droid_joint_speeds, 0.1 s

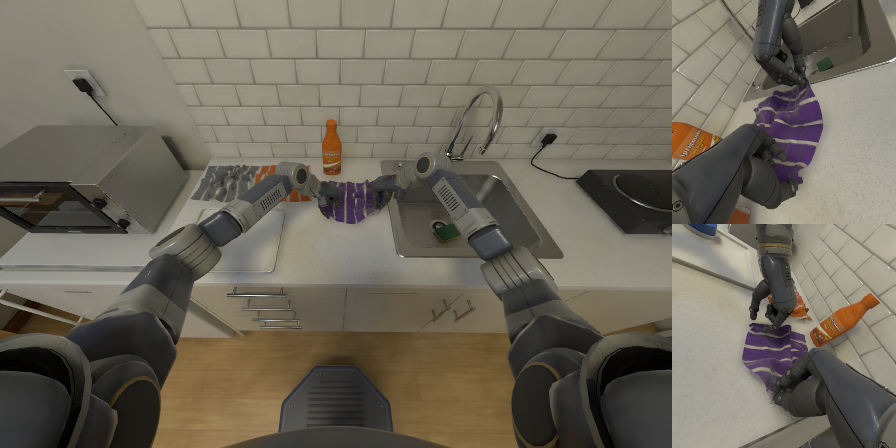R joints 29 59 -58 57 69 -65 -38, 636 -147 977, 0 0 -100, 62 78 0, 0, tips 14 40 125, 25 49 125, 5 50 125, -10 43 56, -22 42 51. L joints 13 63 -69 49 72 -52 -26, 642 18 946, 0 0 -100, -62 79 0, 16, tips 15 -25 124, 15 -68 125, 6 -44 74, -10 -40 66, -21 -39 60. Torso joints 685. Base. Head 0 52. Camera 111 -1 1540, 62 0 -79, 0 -100 0

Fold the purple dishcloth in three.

[0.00, 0.00, 0.00, 0.00, 0.00, 0.00, 0.00, 1.00, 0.000, 0.000, 0.000, 0.000, 0.000, 0.000, 0.000, 0.000, 0.000, 0.000, 0.000, 0.000, 0.000, 0.000, 0.000, -0.02, -0.02, 0.01, -0.05, 0.00, 0.03, -0.04, 0.82, 0.000, 0.000, 0.000, 0.000, 0.000, 0.000, 0.000, 0.000, 0.000, 0.000, 0.000, 0.000, 0.000, 0.000, 0.000, 0.000, 0.000, 0.000, 0.00, 0.00, 0.00]
